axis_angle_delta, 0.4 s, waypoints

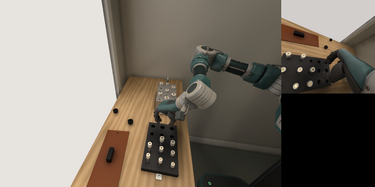R 547 -17 987, 0 -1 -100, 87 -49 0, 34, tips 15 23 124, 24 71 125, 7 71 125, -10 40 66, -21 39 60. Base. Camera 583 391 1439, 13 -80 -59, -99 -15 -1

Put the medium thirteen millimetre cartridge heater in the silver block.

position: 0.1 3.2 -3.6; rotation: 0.22 0.10 0.97 1.9; gripper: 3.3; thumb: 0.0 0.0 0.0; index: 0.0 0.0 0.0; middle: 0.0 0.0 0.0; ring: 0.0 0.0 0.0; little: 0.0 0.0 0.0
